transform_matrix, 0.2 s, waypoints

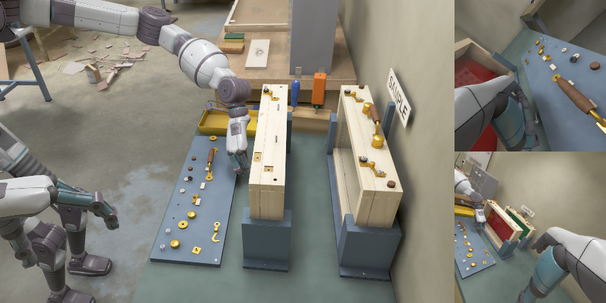R 620 -516 346, 25 15 -96, 84 46 29, 119, tips 21 -14 152, 30 130 154, 6 130 155. L 823 55 14, 22 2 -98, -7 100 0, 16, tips 24 -32 133, 26 -84 135, 9 -54 93. Base. Camera 952 -829 783, -16 77 -62, 99 15 -6
right matrix: -0.487 0.836 0.252 0.620 0.874 0.463 0.151 -0.516 0.010 0.294 -0.956 0.346; gripper: 0.119; thumb: 0.021 -0.014 0.152; index: 0.030 0.130 0.154; middle: 0.006 0.130 0.155
left matrix: -0.973 -0.066 0.221 0.823 -0.064 0.998 0.019 0.055 -0.222 0.004 -0.975 0.014; gripper: 0.016; thumb: 0.024 -0.032 0.133; index: 0.026 -0.084 0.135; middle: 0.009 -0.054 0.093
base: 0.000 0.000 0.000

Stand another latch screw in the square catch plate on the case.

right matrix: -0.479 0.841 0.252 0.620 0.878 0.456 0.147 -0.516 0.008 0.291 -0.957 0.347
left matrix: -0.977 -0.043 0.209 0.825 -0.042 0.999 0.012 0.056 -0.210 0.003 -0.978 0.004; thumb: 0.025 -0.032 0.133; index: 0.026 -0.083 0.135; middle: 0.008 -0.054 0.093
